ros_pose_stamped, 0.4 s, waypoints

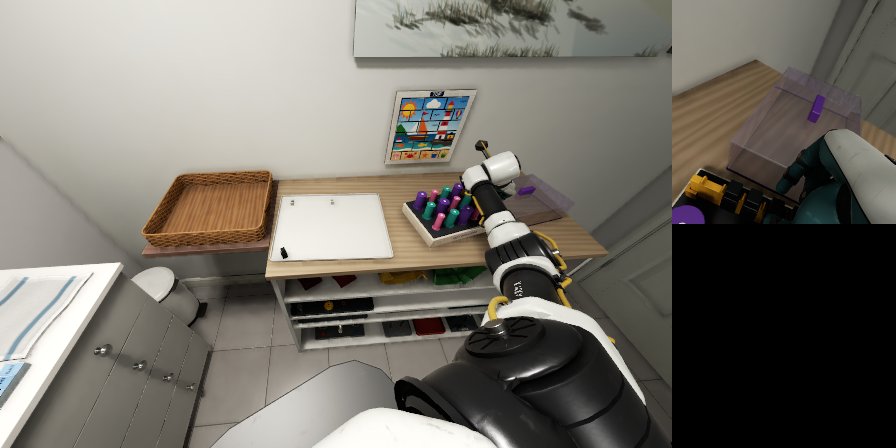R 388 -812 109, 33 -8 -94, -20 -98 2, 10, tips 15 29 124, 16 65 125, 6 44 70, -10 40 62, -22 40 55. Base. Head -29 46. Camera 68 -46 640, 60 -33 -73, -48 -88 0
pose: {position: {x: 0.3878, y: -0.8121, z: 0.1093}, orientation: {x: 0.981, y: -0.096, z: 0.169, w: 0.026}}
gripper: {position: 0.0103}
thumb: {thumb_x: 0.0155, thumb_y: 0.0290, thumb_z: 0.1239}
index: {index_x: 0.0156, index_y: 0.0650, index_z: 0.1254}
middle: {middle_x: 0.0064, middle_y: 0.0436, middle_z: 0.0697}
ring: {ring_x: -0.0099, ring_y: 0.0402, ring_z: 0.0619}
little: {little_x: -0.0220, little_y: 0.0398, little_z: 0.0551}
base: {forward: 0.0000, left: 0.0000, turn_left: 0.000}
head: {pan: -0.499, tilt: 0.800}

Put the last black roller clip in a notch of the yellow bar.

pose: {position: {x: 0.4107, y: -0.7452, z: 0.1513}, orientation: {x: 0.985, y: -0.038, z: 0.168, w: 0.017}}
gripper: {position: 0.0106}
thumb: {thumb_x: 0.0155, thumb_y: 0.0284, thumb_z: 0.1239}
index: {index_x: 0.0156, index_y: 0.0648, index_z: 0.1254}
middle: {middle_x: 0.0060, middle_y: 0.0439, middle_z: 0.0738}
ring: {ring_x: -0.0099, ring_y: 0.0401, ring_z: 0.0651}
little: {little_x: -0.0218, little_y: 0.0397, little_z: 0.0581}
base: {forward: 0.0000, left: 0.0001, turn_left: 0.000}
